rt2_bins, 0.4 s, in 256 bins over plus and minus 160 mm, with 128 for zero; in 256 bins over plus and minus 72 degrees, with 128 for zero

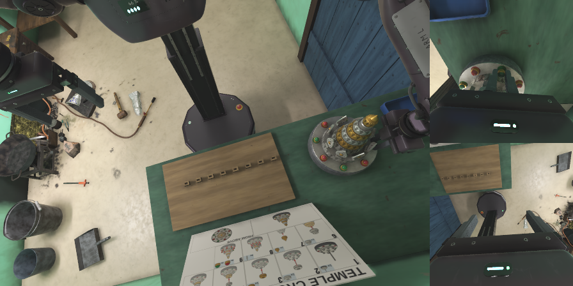R 363 -199 456, 0 0 -100, 0 -100 0, 110. L 528 514 70, -2 -14 -99, 99 -16 0, 16. Base. Camera 640 101 778, -35 -10 -93, 23 95 -19

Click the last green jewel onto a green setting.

0 128 128 128 128 128 128 0 129 128 119 128 128 128 254 128 128 128
